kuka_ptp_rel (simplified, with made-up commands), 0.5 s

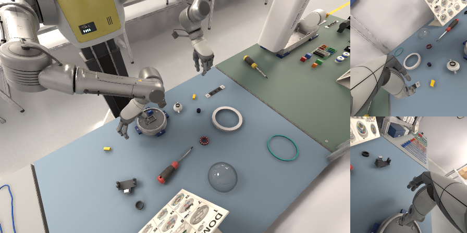R joints 88 27 -98 78 -96 101 -18, 575 -93 78, 1 -1 -100, -6 -100 1, 85, tips 10 1 134, 25 101 136, 7 102 135, -11 43 72. L joints 104 80 -122 127 -135 46 -89, 514 303 143, 0 0 -100, -100 -1 0, 9, tips 16 -32 135, 16 -69 136, 7 -47 80, -11 -44 71. Torso joints 782. Base. Camera 1004 -169 705, -50 31 -81, 58 81 -4

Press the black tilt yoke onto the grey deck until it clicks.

R: PTP_REL {A1 -4.00, A2 -0.24, A3 1.78, A4 -20.17, A5 14.59, A6 3.88, A7 15.05}
R: GRIP(84.9)
L: PTP_REL {A1 -0.13, A2 -0.04, A3 0.04, A4 0.03, A5 -0.17, A6 0.03, A7 0.14}
L: GRIP(9.6)
SET_torso({t1 0.8})
